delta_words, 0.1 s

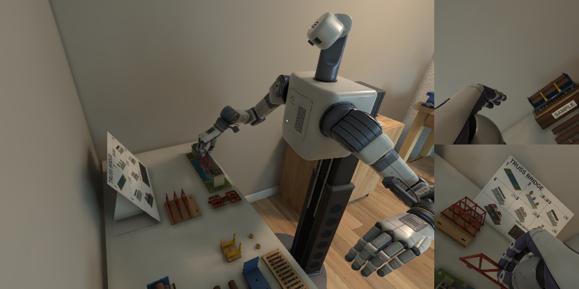R -50 605 931, -14 99 -6, -89 -15 -42, 0, tips 15 41 124, 21 56 124, 5 56 123, -10 40 66, -22 39 59. L 313 450 290, -53 82 -24, 74 58 34, 96, tips 15 12 123, 21 -106 124, 4 -106 125, -13 -107 122, -28 -104 102. Base. Camera 778, 0 51 86, 100 -1 0

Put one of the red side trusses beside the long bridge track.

R right 8 down 1 away 27 tipaway 2 tipright 6 close 1t501506498i500498499m500498499r500500500l500500500 L right 0 B500500500
